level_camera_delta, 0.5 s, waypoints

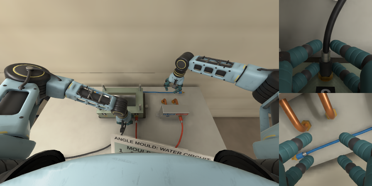R 218 511 380, 0 100 0, -91 0 41, 35, tips 19 -25 131, 19 26 131, -19 26 131, -19 -26 131. L -90 611 189, 0 100 1, -100 0 -1, 9, tips 18 13 130, 19 -12 130, -19 -16 130, -19 16 130. Base. Head 0 56. Camera 1527, 0 83 56, 100 0 0

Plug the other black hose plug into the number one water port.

R500500500500500500501t500500500i500500500m500500500r500500500 L493476493499497500526t500513501i500486501m500490502r500510501 E500499
